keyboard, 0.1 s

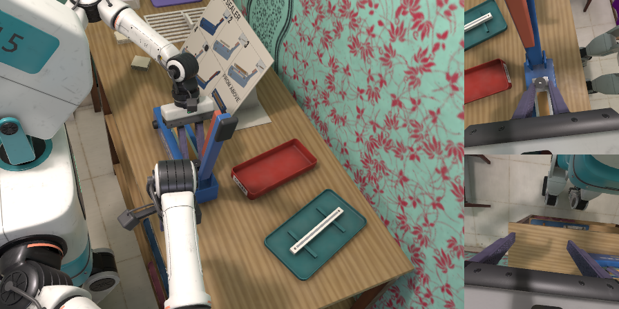R -35 822 415, 0 100 0, -36 0 93, 128. L -12 925 750, 15 93 -34, -92 1 -40, 32. Base. Camera 1028, 8 76 64, 100 -10 0

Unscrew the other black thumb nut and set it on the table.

L> d4 w1 x1
